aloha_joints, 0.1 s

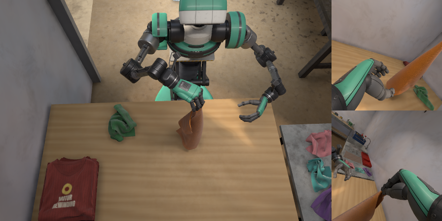R joints 98 28 -37 80 89 -79 -9, 558 -50 1313, 25 38 -89, 45 77 45, 0, tips 15 44 125, 23 48 125, 4 50 128, -13 47 121, -28 49 109. L joints 14 49 9 115 100 -58 38, 490 205 1065, -2 -94 -35, -100 2 0, 47, tips 15 -16 125, 21 -78 126, 4 -78 125, -13 -79 122, -27 -80 110. Torso joints 239. Base. Camera 963 -194 2176, -40 1 -92, 2 100 0
[0.250, 0.851, 0.165, 1.999, 1.741, -1.020, 0.661, 0.49, 0.015, -0.016, 0.125, 0.021, -0.078, 0.126, 0.004, -0.078, 0.125, -0.013, -0.079, 0.122, -0.027, -0.080, 0.110, 1.713, 0.482, -0.642, 1.399, 1.545, -1.384, -0.155, 0.00, 0.015, 0.044, 0.125, 0.023, 0.048, 0.125, 0.004, 0.050, 0.128, -0.013, 0.047, 0.121, -0.028, 0.049, 0.109, 0.239, 0.000, 0.000, 0.000]

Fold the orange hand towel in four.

[0.249, 0.851, 0.165, 1.999, 1.741, -1.020, 0.661, 0.49, 0.015, -0.016, 0.125, 0.021, -0.078, 0.126, 0.004, -0.078, 0.125, -0.013, -0.079, 0.122, -0.027, -0.080, 0.110, 1.717, 0.513, -0.681, 1.467, 1.414, -1.330, 0.008, 0.00, 0.017, 0.069, 0.115, 0.019, 0.035, 0.119, 0.005, 0.040, 0.122, -0.013, 0.047, 0.121, -0.028, 0.049, 0.109, 0.239, 0.000, 0.000, 0.000]
